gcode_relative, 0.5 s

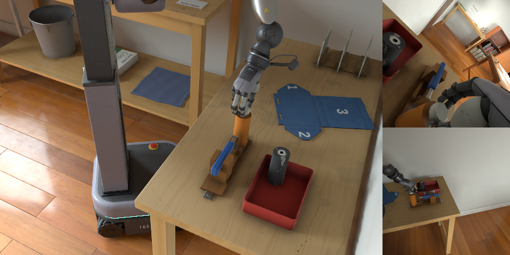R 301 -450 136, 0 0 -100, -73 -68 0, 29, tips 12 17 105, 21 58 105, 5 59 105, -8 36 47. Base. Camera 37 -1233 773, 12 74 -66, 99 -13 3

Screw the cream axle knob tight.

G91 G1 X0.3 Y-0.7 Z-0.2 A0.1 B0.1 C51.9 S37.4
M100 (thumb) 0.0 -1.7 0.0
M100 (index) -1.0 4.0 0.1
M100 (middle) 0.0 2.8 0.0
M100 (ring) 0.0 -2.0 7.9
